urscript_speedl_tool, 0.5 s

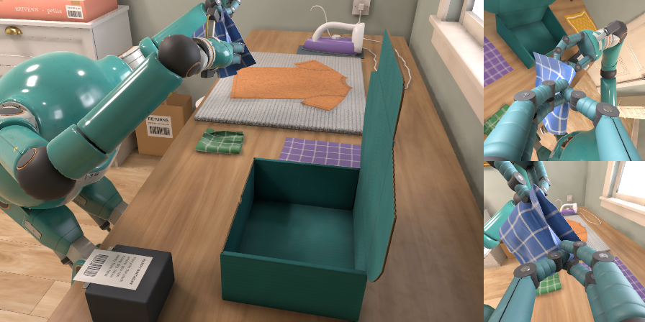R -25 283 916, 35 24 91, 93 0 -36, 0, tips 0 0 143, 12 2 146, -12 -8 142. L -48 217 1000, -5 66 -75, -73 -54 -42, 0, tips 0 5 144, 12 -3 146, -12 -4 147. Base. Camera 1382, 0 53 85, 100 0 0

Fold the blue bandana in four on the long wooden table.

speedl(in_tool([0.000, 0.000, 0.000, 0.00, -0.02, -0.01]), a=5) # right
rq_move(255) # right
set_thumb([0.000, 0.000, 0.000]) # right
set_index([0.000, 0.000, 0.000]) # right
set_middle([0.000, 0.000, 0.000]) # right
speedl(in_tool([-0.008, -0.015, -0.037, -0.02, -0.01, 0.06]), a=5) # left
rq_move(255) # left
set_thumb([0.000, 0.075, 0.037]) # left
set_index([0.000, -0.068, 0.025]) # left
set_middle([0.000, -0.071, 0.028]) # left
set_base([0.000, 0.000, 0.000])
